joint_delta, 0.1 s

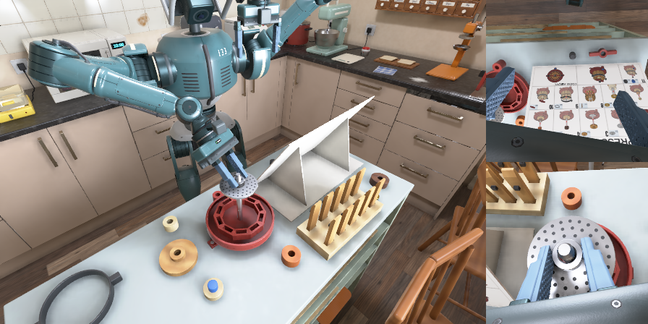R joints 119 35 -124 113 -115 38 64, 534 -71 187, 59 34 -73, 50 -87 0, 31. L joints 150 39 -98 114 -35 99 -104, 260 125 408, 0 0 -100, 0 100 0, 110. Torso joints 458. Base. Camera 967 -249 617, -71 32 -63, 42 91 -2

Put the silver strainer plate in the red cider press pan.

R436497494496399493559469 L501500501498501501500500 T499 B500500500
